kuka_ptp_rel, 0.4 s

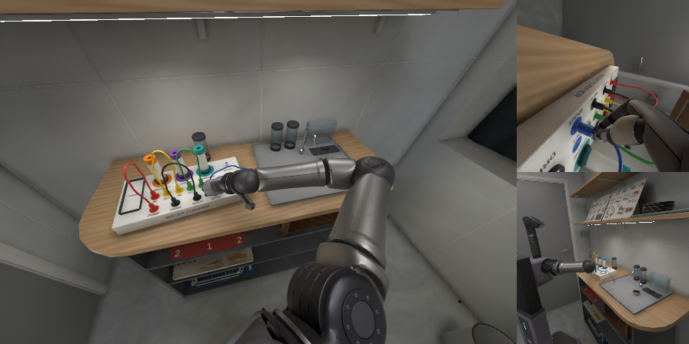R joints 120 80 49 127 -136 -28 -10, 510 -206 940, 69 -28 -66, 39 92 1, 0, tips 8 37 105, 14 43 105, 5 38 53, -8 36 47. Torso joints 735. Base. Head -43 45. Camera 107 -55 1412, 53 -48 -70, -68 -74 0

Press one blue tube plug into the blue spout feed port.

PTP_REL {A1 0.01, A2 -0.04, A3 0.02, A4 0.02, A5 -0.04, A6 -0.05, A7 0.08}
GRIP(0.2)
SET_index({index_x -0.5, index_y 0.4, index_z 1.0})
